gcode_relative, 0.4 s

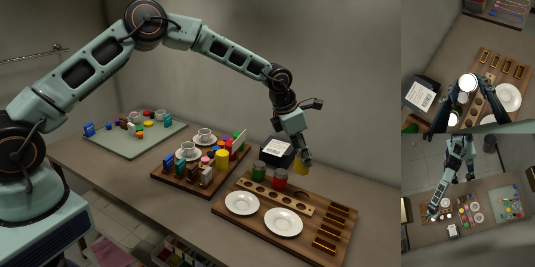R 635 -406 954, 27 -32 -91, -76 -65 0, 47. Base. Camera -110 -559 1424, 71 52 -49, 58 -81 -1

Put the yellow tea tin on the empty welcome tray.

G91 G1 X-1.3 Y-17.1 Z-68.8 A0.3 B-0.4 C-1.0 S44.2
